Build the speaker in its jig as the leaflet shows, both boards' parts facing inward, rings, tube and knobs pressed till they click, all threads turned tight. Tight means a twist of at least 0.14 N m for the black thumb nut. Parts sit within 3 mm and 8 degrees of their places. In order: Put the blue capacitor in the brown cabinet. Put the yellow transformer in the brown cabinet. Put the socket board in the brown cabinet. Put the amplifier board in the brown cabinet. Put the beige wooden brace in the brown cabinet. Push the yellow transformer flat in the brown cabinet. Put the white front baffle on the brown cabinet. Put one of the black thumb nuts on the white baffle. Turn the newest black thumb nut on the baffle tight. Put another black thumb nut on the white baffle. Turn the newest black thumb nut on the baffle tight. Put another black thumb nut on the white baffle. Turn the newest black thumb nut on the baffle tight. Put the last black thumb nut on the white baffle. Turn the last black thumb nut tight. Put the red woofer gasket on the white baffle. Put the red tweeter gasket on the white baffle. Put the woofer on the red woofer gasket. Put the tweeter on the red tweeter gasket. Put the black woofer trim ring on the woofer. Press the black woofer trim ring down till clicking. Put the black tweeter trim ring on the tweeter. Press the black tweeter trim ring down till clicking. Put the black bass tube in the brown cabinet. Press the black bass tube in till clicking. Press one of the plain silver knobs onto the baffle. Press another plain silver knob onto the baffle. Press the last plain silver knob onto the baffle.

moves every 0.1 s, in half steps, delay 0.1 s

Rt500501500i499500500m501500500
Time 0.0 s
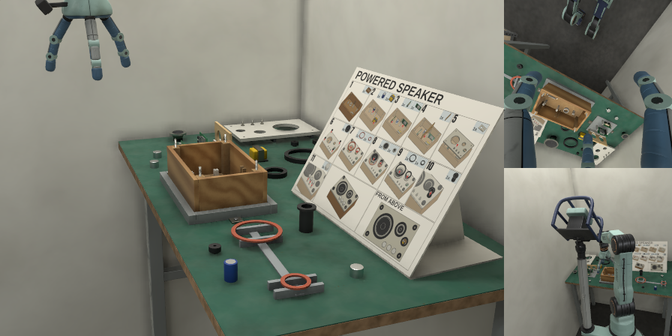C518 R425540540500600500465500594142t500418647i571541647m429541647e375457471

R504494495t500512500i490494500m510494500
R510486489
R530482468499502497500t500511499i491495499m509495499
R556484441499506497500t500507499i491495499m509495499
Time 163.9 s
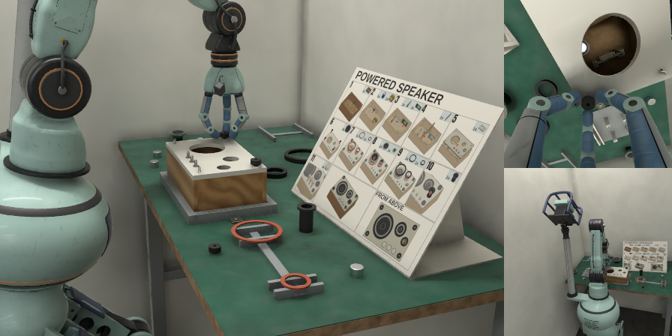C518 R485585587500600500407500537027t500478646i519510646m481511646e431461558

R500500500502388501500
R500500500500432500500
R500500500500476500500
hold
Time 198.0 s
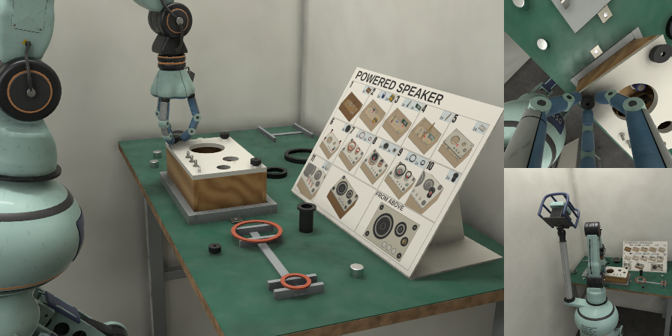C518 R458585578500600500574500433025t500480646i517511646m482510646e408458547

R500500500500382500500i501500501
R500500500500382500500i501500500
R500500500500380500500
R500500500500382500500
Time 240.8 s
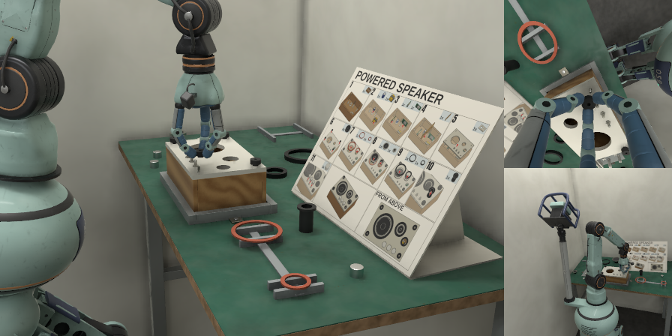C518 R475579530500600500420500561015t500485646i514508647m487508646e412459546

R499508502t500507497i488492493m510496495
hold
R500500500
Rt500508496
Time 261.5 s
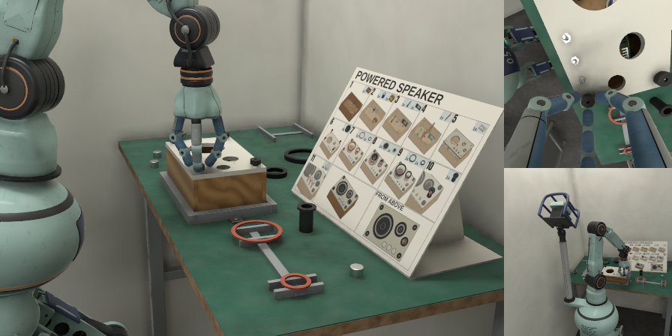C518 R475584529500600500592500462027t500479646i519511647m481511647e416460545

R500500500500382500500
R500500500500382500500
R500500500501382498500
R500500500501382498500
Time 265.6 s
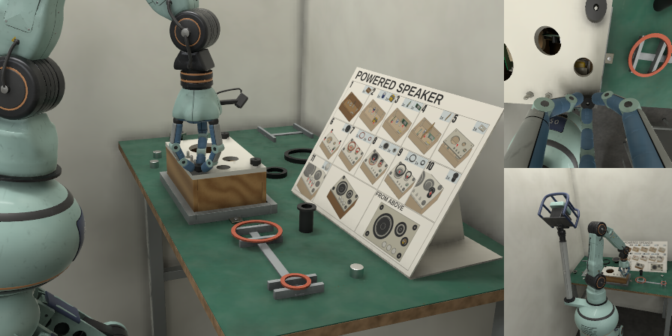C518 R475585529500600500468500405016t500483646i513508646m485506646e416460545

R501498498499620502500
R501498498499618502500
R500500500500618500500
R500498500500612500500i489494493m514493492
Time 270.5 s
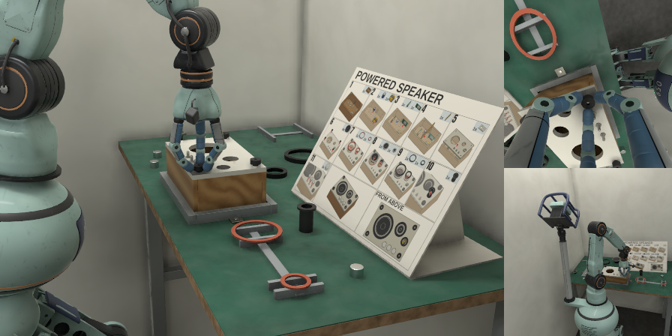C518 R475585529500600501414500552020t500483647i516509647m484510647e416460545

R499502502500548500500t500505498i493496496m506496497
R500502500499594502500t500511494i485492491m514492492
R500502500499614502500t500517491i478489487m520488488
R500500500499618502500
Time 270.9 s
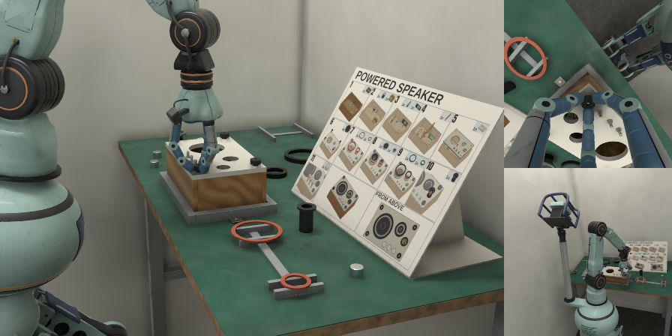C518 R475586529500600500457500590016t500485646i514507646m486509645e417460545

R498500499500618500500m518489489
R498500499500618500500
R500498500500618500500
R500500500499618502500
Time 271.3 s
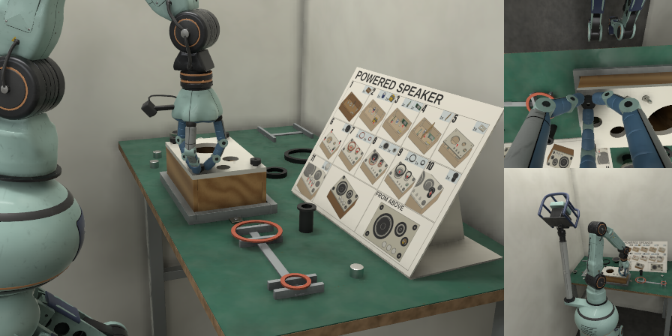C518 R475586529500600500534500594015t500485646i514508646m486508645e417460545

R500500500499618502500
R500498500500620500500
R500498500500618500500
R500500500500620500500
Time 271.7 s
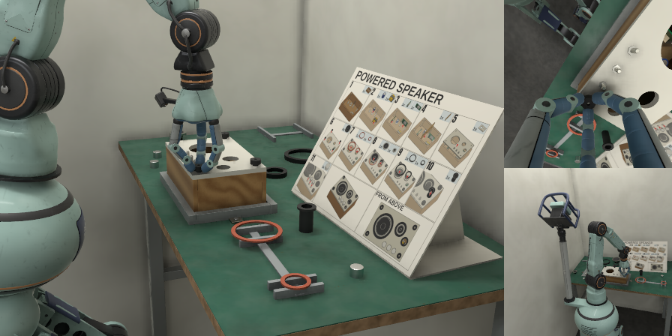C518 R474586529500600500594500533015t500485646i514508646m486508645e417460545

R500500500500620500500
R500498500500620500500
R500498500500620500500
R502500501500618500500
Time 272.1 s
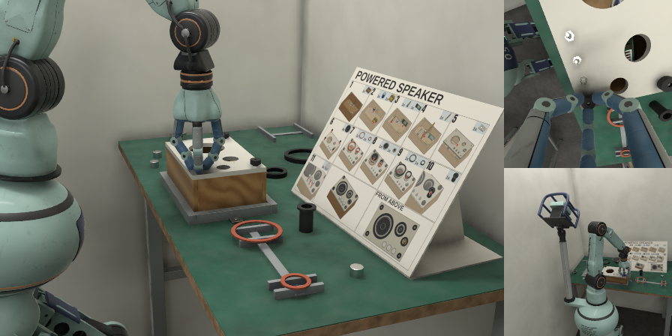C518 R474586529500600500578500438015t500485646i514507646m487508645e417460545

R502500501500620500500
R501498498500620500500
R501498498500620500500
R503500499500618500500m516488490
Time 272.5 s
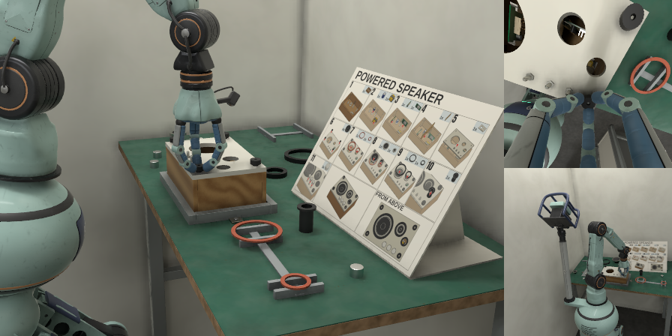C518 R474586529500600500500500400015t500484646i515505646m488509645e417460545

R503500499500620500500
R501498498500618500500i478496488m513484489
R498498499500618500500i479501490m512481489
R498498499500620500500i478503490m510479489
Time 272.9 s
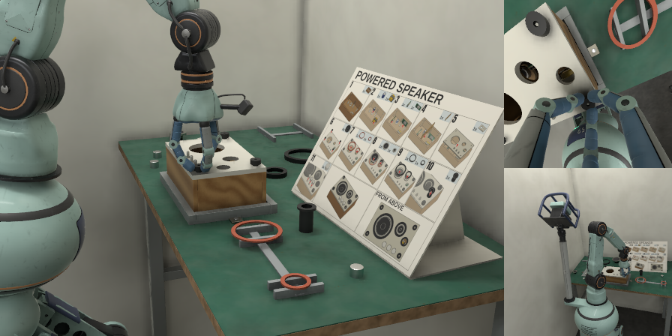C518 R475586529500600500422501438014t500485646i515500645m491513645e417460545

R498498499499620502500t501515492i478504491m508478490
R498498499499614502500t501515492i477505491m507476490
R497498501500572500500t501514492i479509492m506473489
R496498505500524500500t501513493i482512494m504472490
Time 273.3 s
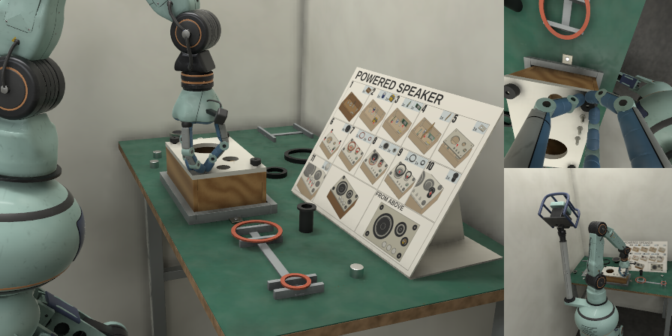C518 R475586528500600500400500507012t500486645i511499644m493516644e417460544

R498498506t501513494i484511495m503474491
R502500501500498500500t501513493
Rt501513493i483508494m502475492
Rt501514493
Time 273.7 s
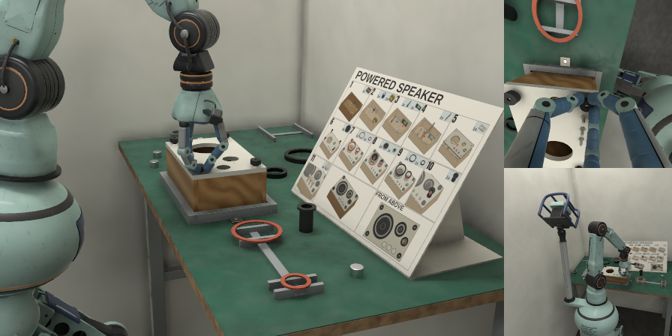C518 R475586528501600500400501507012t500485645i511503644m493516644e417460544

Rt501514493
Rt501514493
R500500500t501514492m503474491
Rt501514492i483506493
Rt501514492i485506494m504474491
R501500504t501514492
Rt501514493i487506495
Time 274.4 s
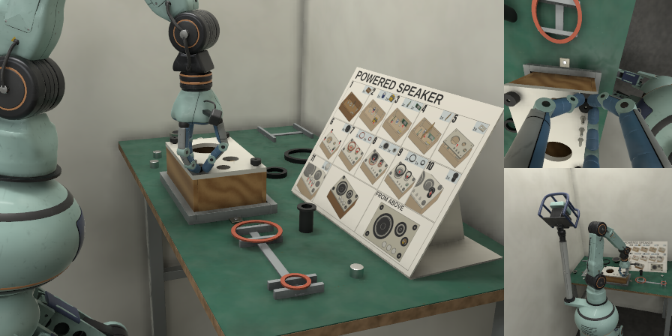C518 R474586527501600500400501507011t500486645i508503644m491515645e417460544

Rt501511494i491502496m505479492
Rt500504498i496501499m502492498
R502498507t500499500i501501500m499500500
R502484507500500500500t500497500i502502500m497501500
R503470503t500496500i503504500m495501501
R516464489500502500500t500484501i516512501m483505501
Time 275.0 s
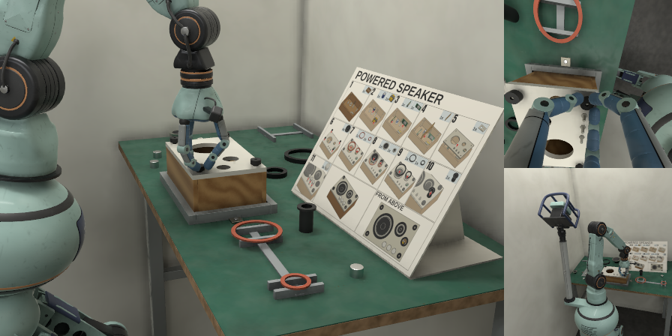C518 R475583528501600500400501508017t500483645i511505644m489517645e415459545

R533466469t500473501i527517502m473508501
R545482460500480500500t500464501i534521502m465512501
R550498457500454500500t500470500i530518501m470511501
R550504457500440500500t500481500
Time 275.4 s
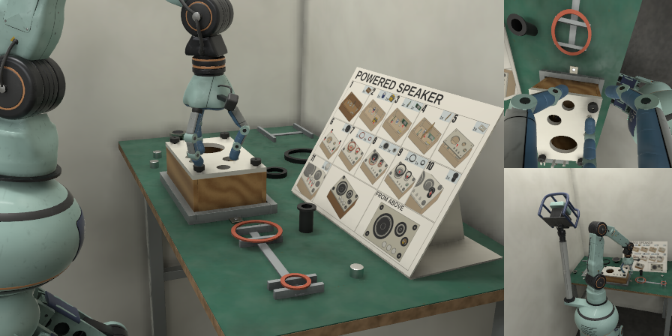C518 R482578521501600500400501498076t500452647i538522647m462525647e417460544

R547506459500436500500m491503500
R545516460498436499500
R542526461499436497500
R541530463501438498500
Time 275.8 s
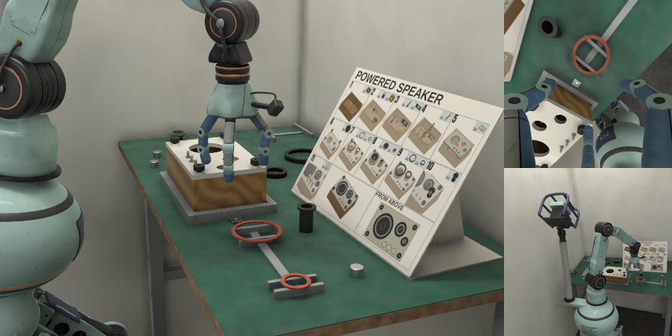C518 R493582511500600500415500447104t500440647i552530647m448530647e431465538

R541532465500436500500
R530538474498436499500m499500500
R518544483499434497500
R511546491501434498500
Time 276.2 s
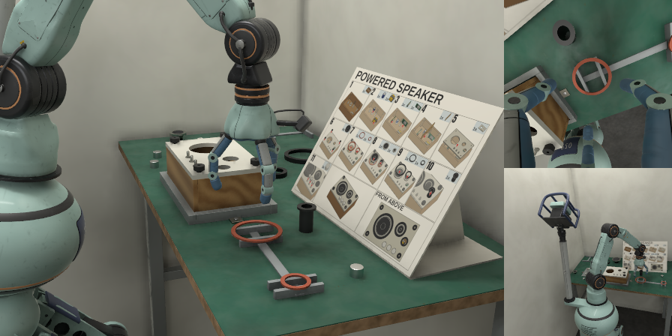C518 R500589506499600500445500417105t500439647i553530647m448530647e439469534

R511548491500436500500
R508544494500460500500
R505534497
R500520500
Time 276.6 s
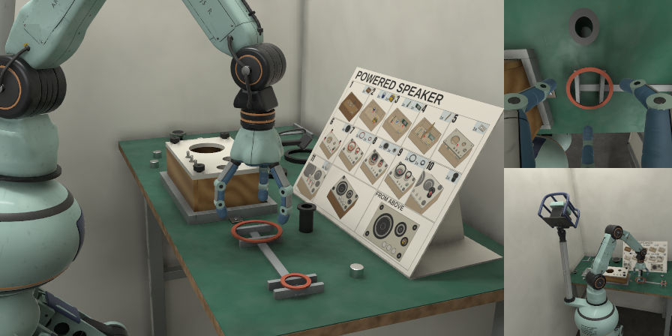C518 R502599504499600500479500402105t500439647i553530647m448530647e447475531

hold
R500502500
R500500500
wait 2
R501514498499500497500
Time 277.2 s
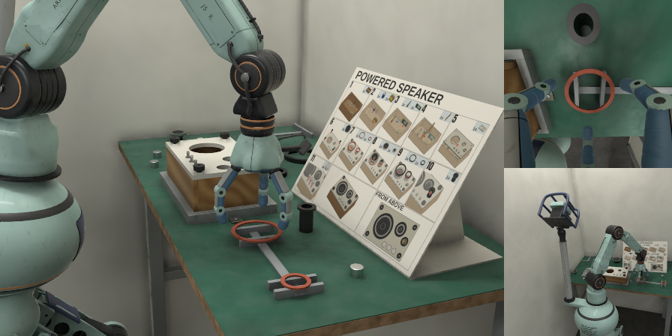C518 R502600504499600500478500402105t500439647i553530647m448530647e447476530

R504528495
R503534497
R501532498
R500520500
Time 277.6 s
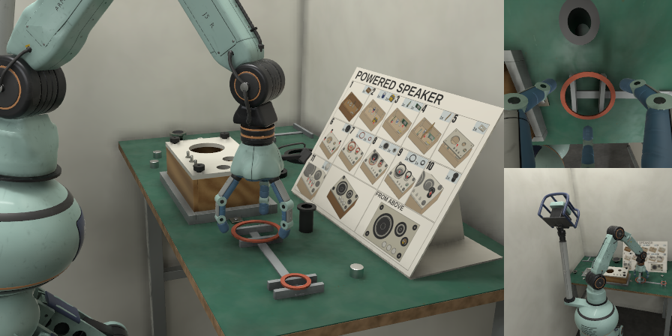C518 R502605503500600500478500402105t500439647i553530647m448530647e450478529

hold
hold
hold
Rt500505500i495497500m508496500
hold
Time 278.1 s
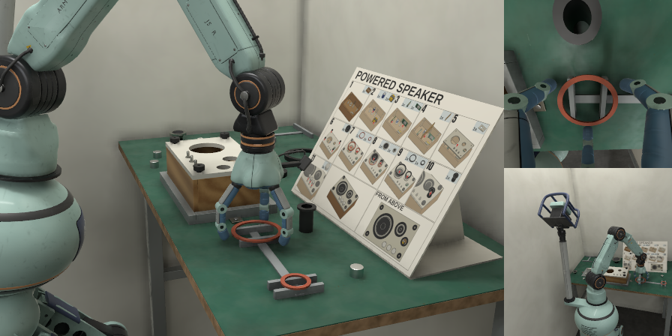C518 R502608503501600500478500402105t500440647i553530647m448530647e451479529

Rm503498500
Rt500502500i495497500m503498500
hold
Rt500497500i499499500m500500499
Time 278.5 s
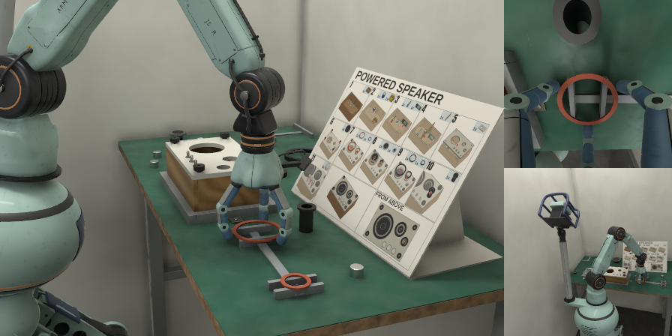C518 R502608503501600500478500402092t500444647i547527646m454527647e451479529

Rt500503500i494497500m505497499
Rt500507500i489494500m510494499
Rt500512499i485492498m515492498
hold
